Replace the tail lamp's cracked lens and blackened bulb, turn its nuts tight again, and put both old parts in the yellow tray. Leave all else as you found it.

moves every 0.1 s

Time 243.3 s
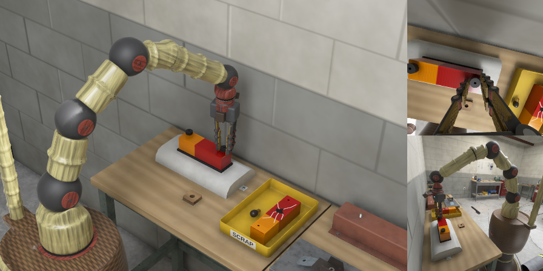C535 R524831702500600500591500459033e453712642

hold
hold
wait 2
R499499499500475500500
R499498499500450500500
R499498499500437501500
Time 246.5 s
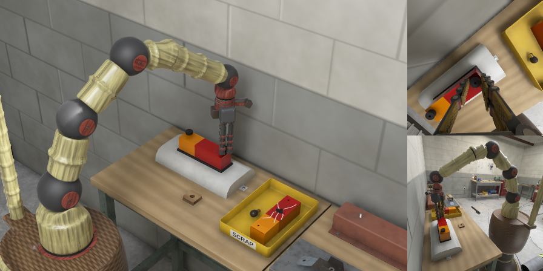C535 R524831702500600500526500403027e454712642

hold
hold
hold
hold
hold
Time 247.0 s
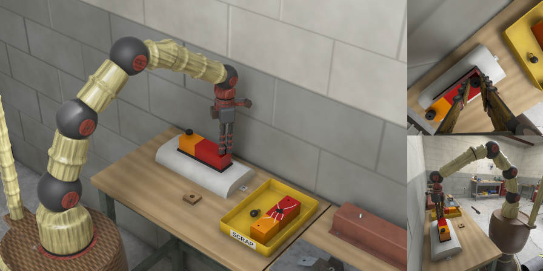C535 R524831702500600500525500403024e454712642

hold
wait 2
R500497498
hold
hold
R500497498500524500500
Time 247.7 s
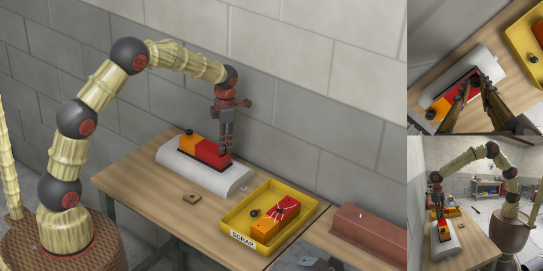C535 R524831702500600500523500403024e454712642

R500497498500549500500
R500497498500563500500
R500497498500564499500
R500497497500564499500
R499497497500564500500
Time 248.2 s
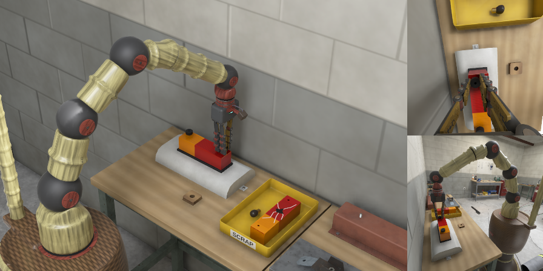C535 R524831703500600500425500434024e454712642

R499497497500564500500
R499497497499564500500
R499497497499564500500
R499497497499564500500
R499497497499564500500
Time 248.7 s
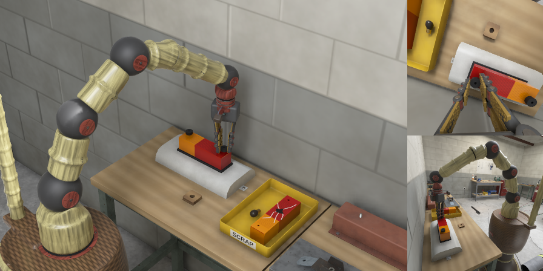C535 R525831702500600500408500539024e454712642

R498497497499564500500
R498497498499564500500
R498497498499564500500
R498497498499564500500
R498497498499564500500
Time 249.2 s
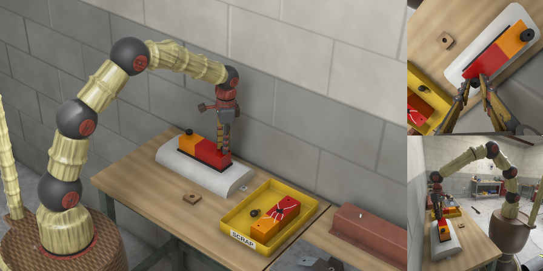C535 R525832702500600501496499600024e454712642

R498497498499564500500
R498497499499564500500
R499497499499564500500
R499497499499564500500
R499497499499564500500
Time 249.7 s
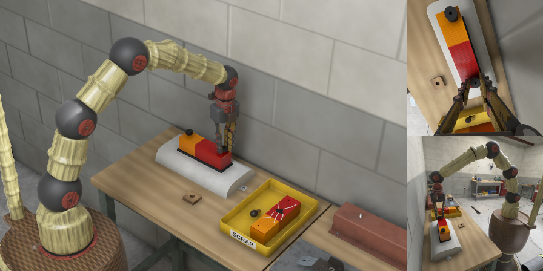C535 R524832702500600501588499547023e453712641

R499497499499564500500
R499497499500564500500
R499497499500559500510
R500497499500538500500
R500497498500516500500
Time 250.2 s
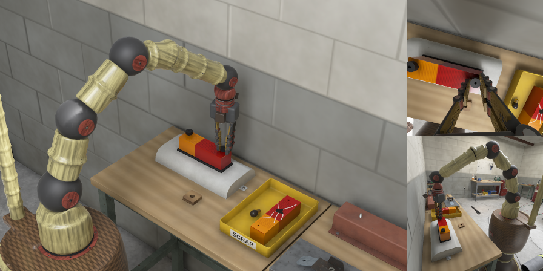C535 R524832702500600500592500462023e453712642

hold
hold
hold
hold
hold
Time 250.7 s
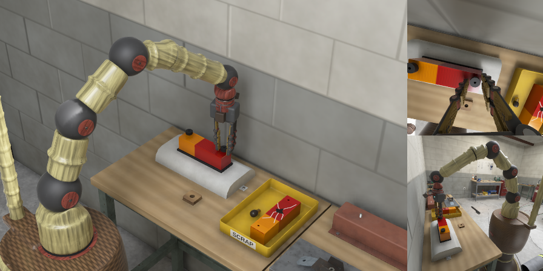C535 R524831702500600500591500459034e453712642

hold
hold
R499498499500475500500
R499498499500450501500
R499498499500437501500
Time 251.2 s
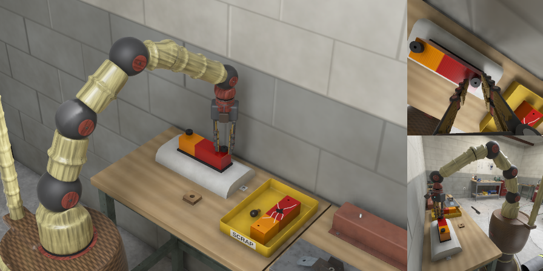C535 R524831702500600500600500502034e454712642

R500499499501437500500
R500499499501437500500
R499498498500437500500
R500498499500436500500
R500498499500436501500
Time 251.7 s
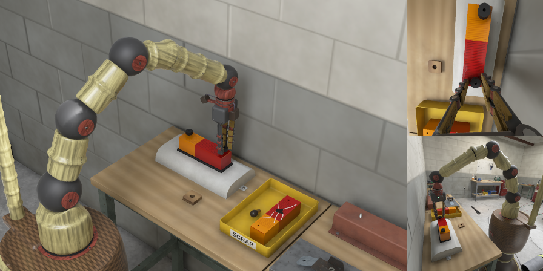C535 R524831702500600500541500591034e454712642

R500499499500436501500
R500499499501437500500
R500498499501437500500
R499497498500436500500
R500498499500436500500
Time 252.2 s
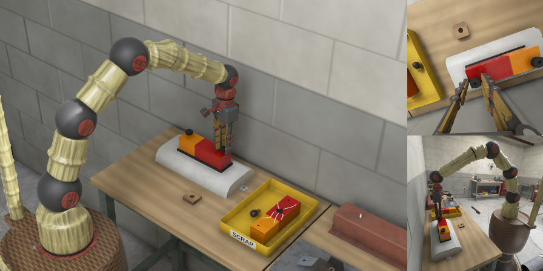C535 R524831702500600500435500576034e454712642

R500499499500436500500
R500499499500437500500
R499498499500437500500
R499498499500437501500
R500498499500436501500
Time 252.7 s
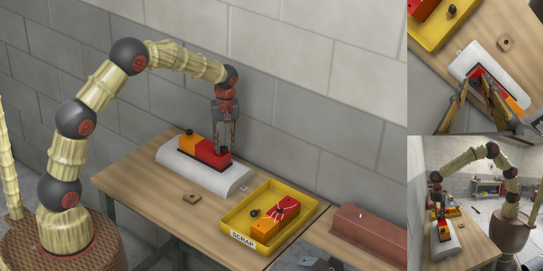C535 R524831702500600499401500486034e454712642

R500499499501436500500
R500499499501436500500
R499498498500437500500
R499498499500437500500
R499498499501436500500
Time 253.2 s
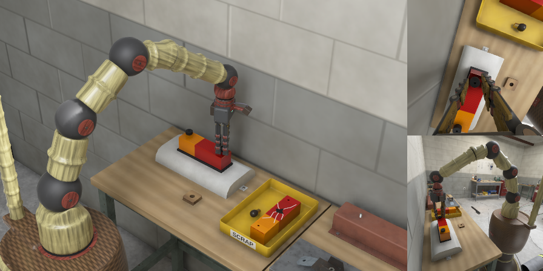C535 R524831702500600500480500402034e453712642

R500499499501440500466
R500499498500462500500
R500499499500485500500
R499498499
Re506500505
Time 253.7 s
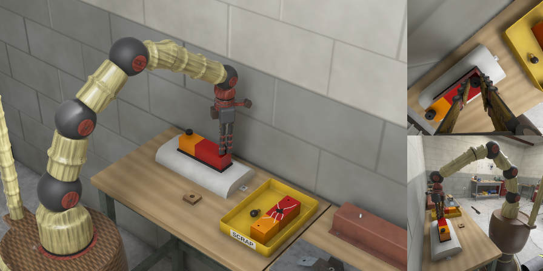C535 R524831702501600500526500403025e453712642

hold
hold
hold
hold
hold
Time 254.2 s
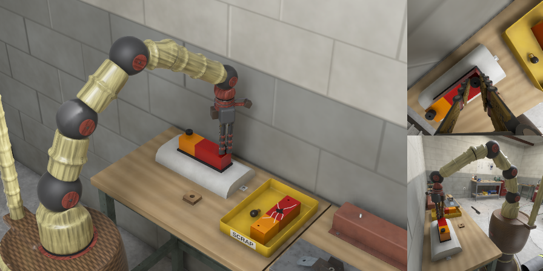C535 R524831702501600500526500403024e453712642

hold
hold
R499498498500525500500
R500498498500550500500
R500498498500563500500
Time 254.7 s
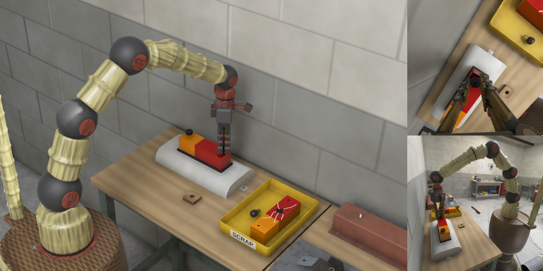C535 R524831702501600500493500400024e453712642

R500498498500564500500
R499498498500564500500
R499498498500564500500
R499498498499564500500
R499498498499565500500
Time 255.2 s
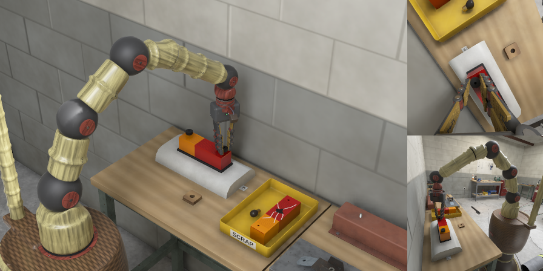C535 R525831702501600500404500473024e454712642

R499498497500565500500
R499498497500564500500
R499498498500564500500
R498498498500564500500
R498498498500565500500
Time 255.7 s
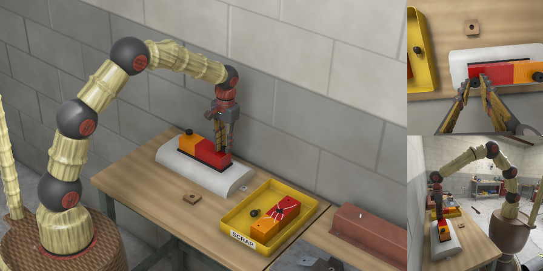C535 R525832702500600500434500575024e454712642

R498498498500565500500
R498498498499564501500
R498498498499564501500
R498498498500565500500
R498498499500565500500
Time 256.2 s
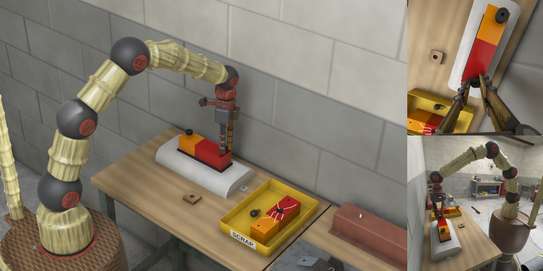C535 R524832702500600500539500592024e454712642

R498498499499564500500
R499498499500564500500
R499498499500564500500
R499498499500565500500
R499498499500564500500
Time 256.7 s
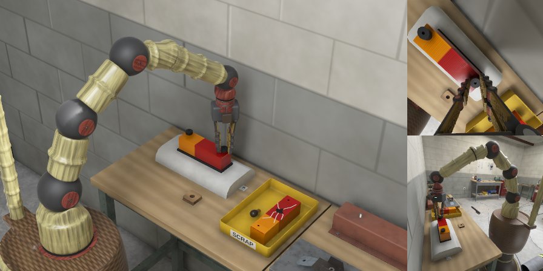C535 R524832702500600501600500504024e454712642

R499498499500559500510
R499498499500539500500
hold
hold
hold
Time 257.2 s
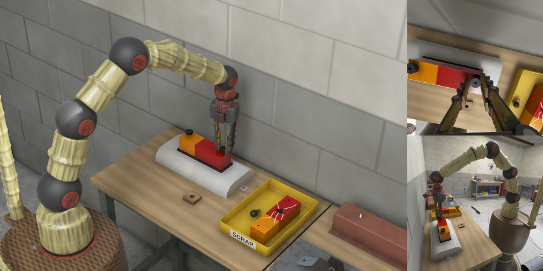C535 R524831702500600501591500459031e453712642

R500498499500500500500
R500499499
hold
hold
hold
R500498498500475500500
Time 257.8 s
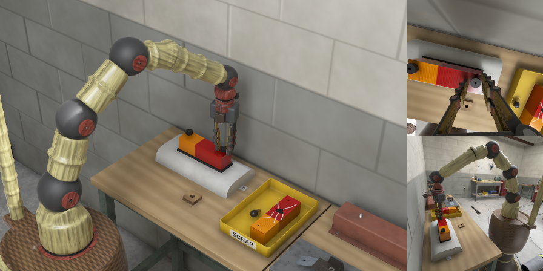C535 R524832702500600500591500459034e454712642

R500498498500450500500
R500498499500437500500
R499498499500437500500
R499498499500437501500
R500498498500436501500
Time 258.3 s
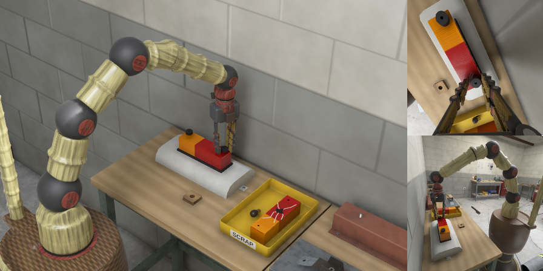C535 R524832702500600500589500545034e454712642

R501498498501436500500
R500498499501436500500
R499498499500437500500
R500499499500437500500
R500499499500437500500
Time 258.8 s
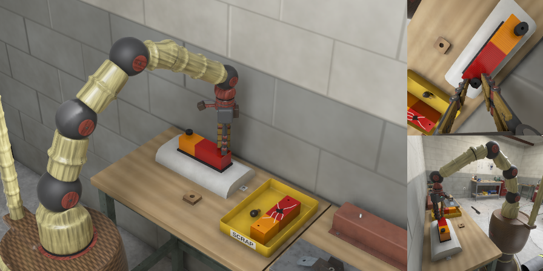C535 R524831702500600500486500599034e454712642

R500498499500436501500
R500498499500436501500
R500498499501436500500
R500499499501437500500
R499498499500437500500
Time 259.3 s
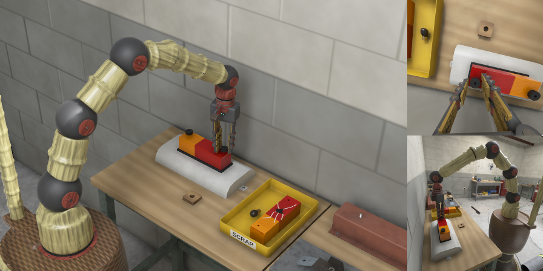C535 R524831702500600500405500530034e454712642

R499498499500437500500
R500498499500436500500
R500498498501436500500
R500498499501436500500
R499498499500437500500
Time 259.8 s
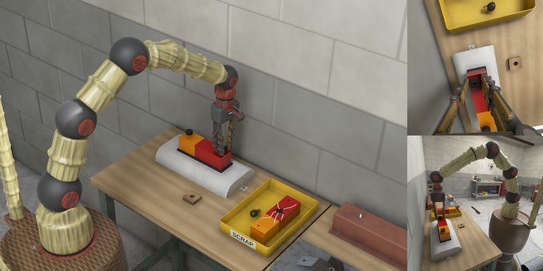C535 R524831702500600500431500427034e454712642

R499498499500437500500
R499499499500436500500
R500498498500440500466
R500498499500461500500
R500498499
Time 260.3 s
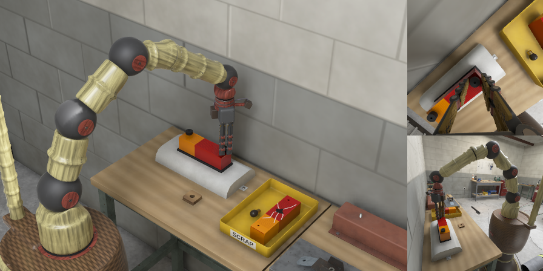C535 R524831702501600500524500403034e453712642

hold
hold
hold
hold
hold
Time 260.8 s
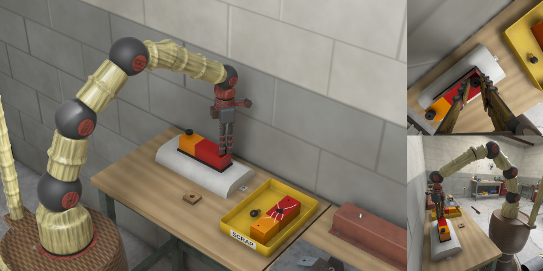C535 R524831702501600500526500403025e453712642

hold
hold
hold
hold
R499498498500525500500
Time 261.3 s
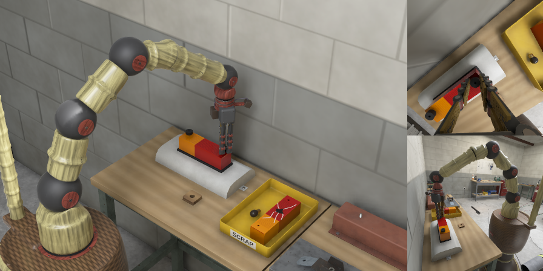C535 R524831702501600500526500403024e453712642

R499498498500549500500
R499498498500562500500
R499498498500564500500
R499498498500565500500
R499498498500564500500
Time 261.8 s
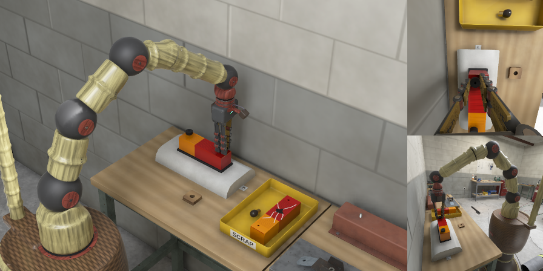C535 R524831702501600500433500426024e453712642

R499498498500564500500
R499498498500564500500
R499498498500564500500
R499498498500564500500
R499498498500564500500
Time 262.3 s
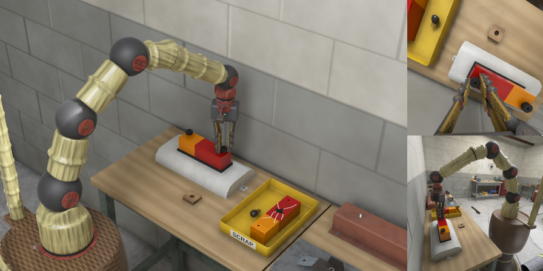C535 R525831702500600500404500528024e454712642

R499498498500564500500
R499498498499564500500
R499498498499565500500
R499498498500565500500
R499498498500564500500
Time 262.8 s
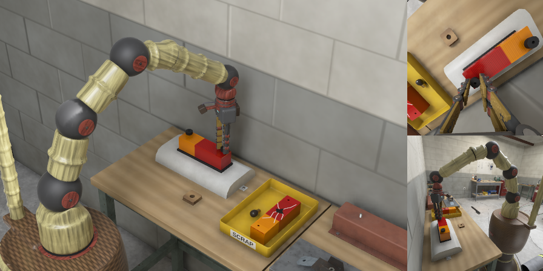C535 R524831702500600500484500599024e454712642

R499498498500564500500
R499498498500564500500
R499498498500564500500
R499498498499565500500
R500498497499566500500
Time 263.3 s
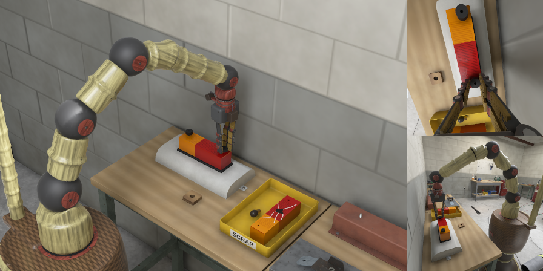C535 R524831703500600501580500559024e454712642

R499498497499566500500
R499498497499566500500
R499498497500563500500
R500498499500542500500
hold
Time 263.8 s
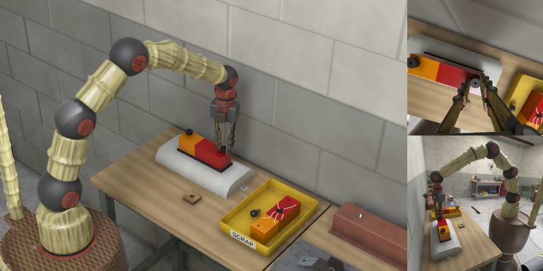C535 R524831703500600501593500465024e453712641

R499498497
hold
R499498497499501500512
hold
Re505500504
hold
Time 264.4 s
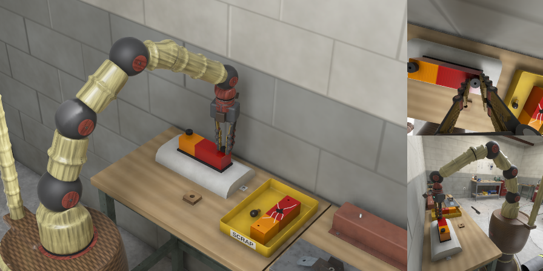C535 R524831702500600500592500461026e453712642

hold
hold
hold
hold
hold
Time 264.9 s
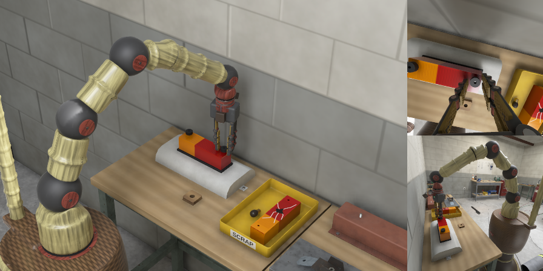C535 R524831702500600500592500461036e454712642

hold
R499494499
R498488498501499500500
R493481496502493499500
R486476491503484497540
R475474486504470495540
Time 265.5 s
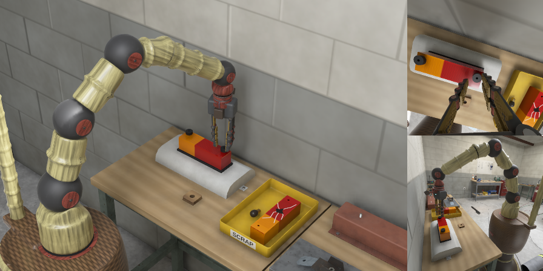C535 R522825701502600502596499471036e449708638

R466475481504459492540
R460477477504451490540
R457478476503447488540
R455479475501446486540
R455480475500446484540
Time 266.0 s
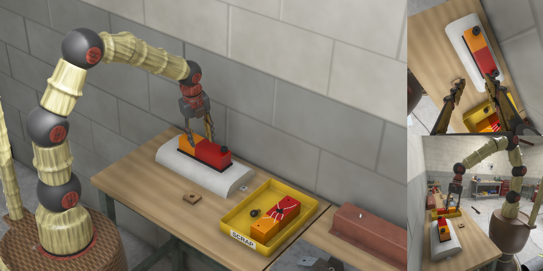C535 R502814690515598515583479551056e424694618

R455480475498446483540
R457480475496447482540e449490455
R459481477495452481540e452495456
R464483480495458482540e458499457
R473488485495469487540e469503468
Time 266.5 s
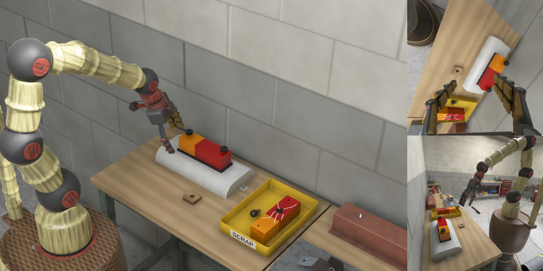C535 R480805678528591529505468595100e398690593

R483492490496480492500e482503479
R493496495498490497500e493501491
Re498499497
hold
hold
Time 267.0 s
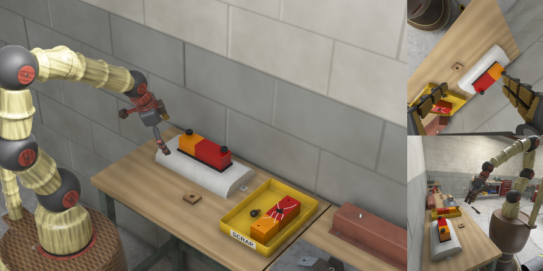C535 R476803676530590532484472595131e392691587

hold
hold
hold
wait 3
R501499498
hold
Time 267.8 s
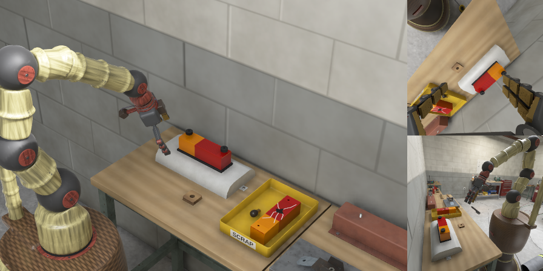C535 R476803676529590532484472595131e392691587

hold
hold
hold
hold
hold
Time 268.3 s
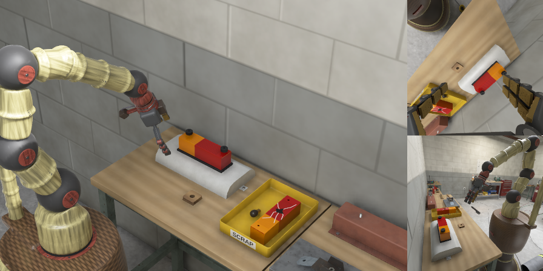C535 R476803676529590531484472595131e392691587

hold
hold
hold
hold
hold
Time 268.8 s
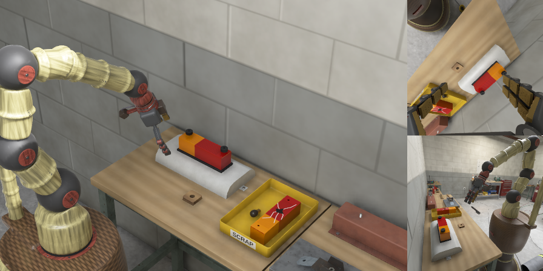C535 R476803676529590531484472595131e392691587

done
